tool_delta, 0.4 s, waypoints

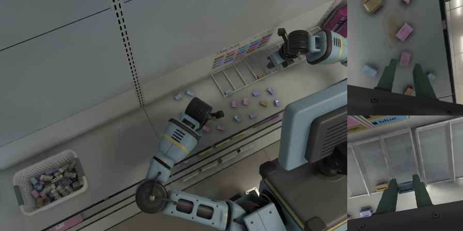R 437 1081 619, -8 99 15, 89 0 46, 28. L 91 1092 333, 0 100 1, -7 1 -100, 31. Base. Camera 2136, 1 94 34, 100 -1 0

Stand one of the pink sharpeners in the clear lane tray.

R494499520500500500495 L502499527500500500500 B500500500
